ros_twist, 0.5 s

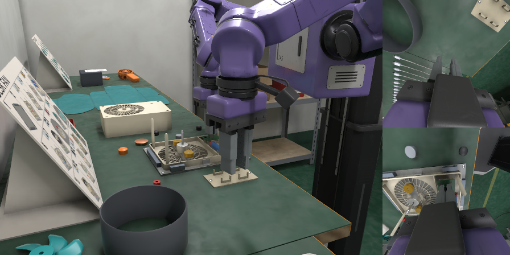R 397 93 853, 0 0 -100, -96 -29 0, 5. L 441 459 917, 0 0 -100, -89 -46 0, 22. Base. Camera 606 964 1163, -16 -93 -32, -98 17 -1

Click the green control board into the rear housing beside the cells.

right_twist: {linear: {x: 0.000, y: 0.000, z: -0.016}, angular: {x: 0.00, y: 0.00, z: 0.00}}
right_gripper: {position: 0.000}
left_twist: {linear: {x: 0.000, y: 0.000, z: 0.000}, angular: {x: 0.00, y: 0.00, z: 0.00}}
left_gripper: {position: 0.022}
cmd_vel: {linear: {x: 0.000, y: 0.000}, angular: {z: 0.000}}
